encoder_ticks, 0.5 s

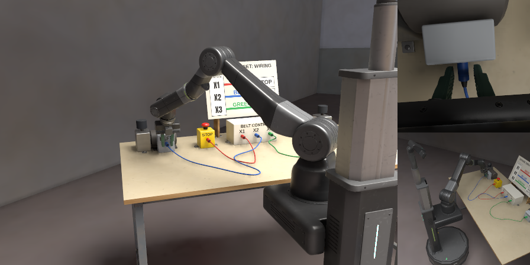R joints -38 64 51 -16 49 47, 715 365 51, 35 0 -94, -1 -100 0, 30. Torso joints 453. Base. Camera -822 598 509, 94 -24 -26, -25 -97 -3
1620,2780,2627,1862,2610,2586,30,453,0,0,2048

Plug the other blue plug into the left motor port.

1602,2707,2690,1858,2625,2603,42,453,0,0,2048
